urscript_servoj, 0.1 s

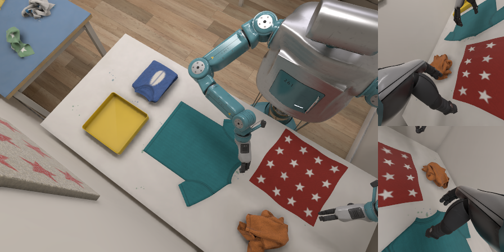R joints 74 29 -80 110 46 -67 43, 477 -17 123, 0 0 -100, 78 63 0, 80, tips 15 1 125, 21 95 126, 4 96 125. L joints 17 62 2 108 81 -75 -22, 452 380 161, 0 -1 -100, -78 63 0, 83, tips 16 2 124, 21 -95 127, 4 -97 125. Torso joints 308. Base. Camera 781 -17 1196, -25 -25 -94, -61 79 -5
servoj([1.2899, 0.4999, -1.3942, 1.9137, 0.8019, -1.1740, 0.7520]) # right
rq_move(44) # right
set_thumb([0.015, 0.001, 0.125]) # right
set_index([0.021, 0.095, 0.126]) # right
set_middle([0.004, 0.096, 0.125]) # right
servoj([0.3019, 1.0830, 0.0292, 1.8868, 1.4098, -1.3131, -0.3848]) # left
rq_move(34) # left
set_thumb([0.016, 0.002, 0.124]) # left
set_index([0.021, -0.095, 0.127]) # left
set_middle([0.004, -0.097, 0.125]) # left
set_torso([0.308])
set_base([0.000, 0.000, 0.0000])

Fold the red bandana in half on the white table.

servoj([1.2959, 0.4546, -1.4146, 1.8229, 0.8825, -1.0769, 0.5745]) # right
rq_move(62) # right
set_thumb([0.015, 0.006, 0.125]) # right
set_index([0.021, 0.090, 0.126]) # right
set_middle([0.004, 0.094, 0.125]) # right
servoj([0.3863, 1.0459, -0.0587, 1.7882, 1.4562, -1.3408, -0.5855]) # left
rq_move(38) # left
set_thumb([0.015, -0.001, 0.124]) # left
set_index([0.021, -0.097, 0.125]) # left
set_middle([0.004, -0.094, 0.125]) # left
